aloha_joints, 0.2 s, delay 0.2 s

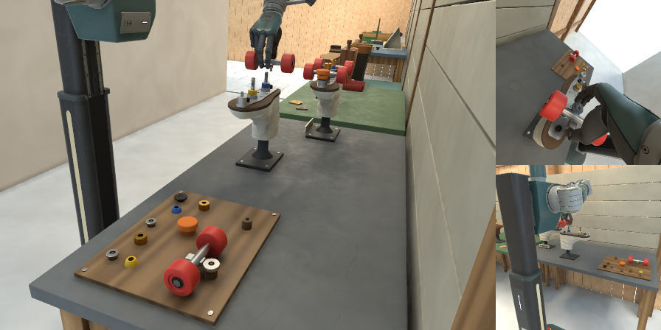R joints 103 -11 -104 71 100 -115 169, 479 124 1050, 1 0 -100, 0 -100 0, 55, tips 15 11 124, 24 82 125, 6 82 125, -10 43 56, -22 42 51. Torso joints 733. Base. Camera 814 -921 1199, -32 86 -40, 93 36 5
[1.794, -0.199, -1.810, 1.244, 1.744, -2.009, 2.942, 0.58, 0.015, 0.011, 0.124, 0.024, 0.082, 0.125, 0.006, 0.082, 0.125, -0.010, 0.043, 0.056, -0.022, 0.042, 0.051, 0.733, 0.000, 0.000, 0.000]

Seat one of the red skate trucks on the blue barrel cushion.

[1.773, -0.218, -1.829, 1.215, 1.739, -2.020, 2.937, 0.42, 0.016, 0.028, 0.123, 0.023, 0.073, 0.125, 0.006, 0.074, 0.124, -0.010, 0.043, 0.056, -0.021, 0.042, 0.051, 0.733, 0.000, 0.000, 0.000]
